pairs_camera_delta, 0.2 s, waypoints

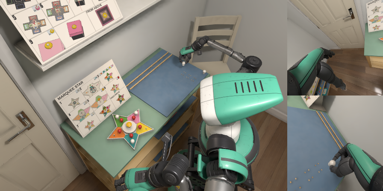R 290 -245 1532, 1 62 78, -98 -16 14, 8, tips 15 28 124, 16 60 125, 7 44 65, -10 41 58, -21 40 52. L -20 294 701, 0 62 78, 100 3 -3, 96, tips 15 12 123, 21 -106 124, 4 -106 125, -13 -107 122, -28 -104 102. Base. Camera 1158, 0 -62 -78

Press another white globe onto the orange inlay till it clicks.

R: position x=-70 y=+41 z=-45 rotation rx=-0.2 ry=-0.2 rz=+0.1 grip=-8 thumb thumb_x=+2 thumb_y=+12 thumb_z=-3 index index_x=+2 index_y=-10 index_z=-3 middle middle_x=+0 middle_y=+1 middle_z=-2 ring ring_x=+0 ring_y=+0 ring_z=+0 little little_x=+0 little_y=+1 little_z=-1 | L: position x=+0 y=+0 z=+0 rotation rx=+0.1 ry=+0.0 rz=+0.4 | base forward=+0 left=+0 turn_left=+0.0
